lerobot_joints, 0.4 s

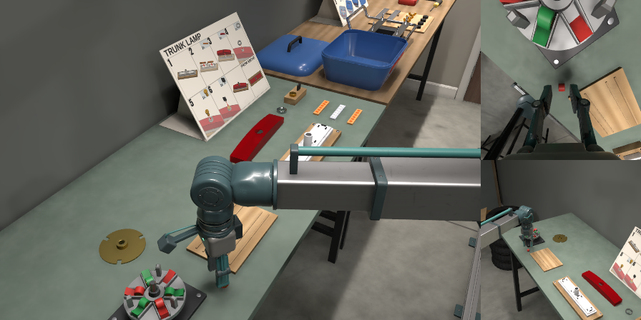R joints -10 88 150 132 0 -88 -29, 779 131 53, 0 1 -100, 63 -78 -1, 32. Torso joints 657. Base. Camera 607 626 721, 20 -78 -60, -97 -25 0
{"j1.pos": -10.1, "j2.pos": 88.0, "j3.pos": 149.8, "j4.pos": 131.7, "j5.pos": 0.4, "j6.pos": -88.0, "j7.pos": -29.0, "grip.pos": 33, "t1.pos": 657.1, "forward.pos": 0.0, "left.pos": 0.0, "turn_left.pos": 0.0}

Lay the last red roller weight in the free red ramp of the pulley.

{"j1.pos": -10.1, "j2.pos": 87.6, "j3.pos": 149.7, "j4.pos": 131.7, "j5.pos": 0.4, "j6.pos": -87.6, "j7.pos": -29.0, "grip.pos": 33, "t1.pos": 657.1, "forward.pos": 0.0, "left.pos": -0.1, "turn_left.pos": 0.0}
